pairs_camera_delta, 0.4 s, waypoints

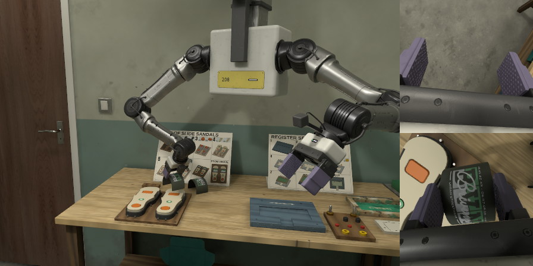R -126 186 1391, -35 70 63, 82 -10 57, 65. L 221 101 670, -63 77 1, -21 -18 96, 94. Base. Camera 576, 1 -98 -19

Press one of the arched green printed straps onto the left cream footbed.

R: position x=-86 y=+6 z=-17 rotation rx=+0.1 ry=-31.5 rz=-5.8 grip=-9 | L: position x=+0 y=+0 z=+0
